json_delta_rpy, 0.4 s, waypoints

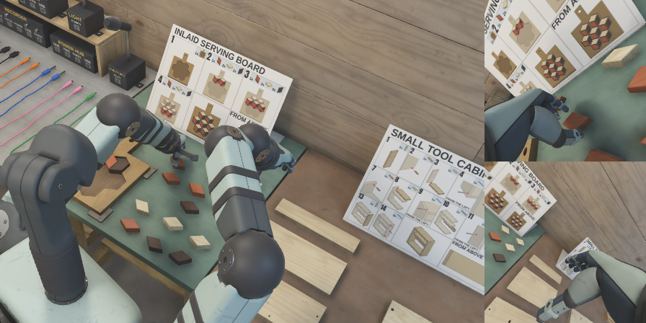R 504 -62 335, 0 0 -100, 100 0 0, 81, tips 13 -10 103, 18 89 104, 3 90 105, -11 90 102. L 591 303 32, 1 0 -100, -85 -53 -1, 24, tips 13 -14 104, 12 -65 105, 5 -36 62, -9 -34 56. Base. Camera -114 -440 1145, 55 40 -73, 67 -73 10

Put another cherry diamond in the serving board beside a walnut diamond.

{"right": {"position": {"x": -0.3, "y": -0.1, "z": 0.1}, "rotation": {"roll": 0.0, "pitch": -0.1, "yaw": 0.0}}, "left": {"position": {"x": 0.5, "y": 0.1, "z": -11.4}, "rotation": {"roll": 0.0, "pitch": -0.1, "yaw": 0.0}, "grip": 0.30, "thumb": {"thumb_x": -0.1, "thumb_y": -0.2, "thumb_z": 0.0}, "index": {"index_x": 0.0, "index_y": -0.4, "index_z": 0.0}, "middle": {"middle_x": 0.0, "middle_y": 0.0, "middle_z": 0.1}, "ring": {"ring_x": 0.0, "ring_y": 0.0, "ring_z": 0.1}}}
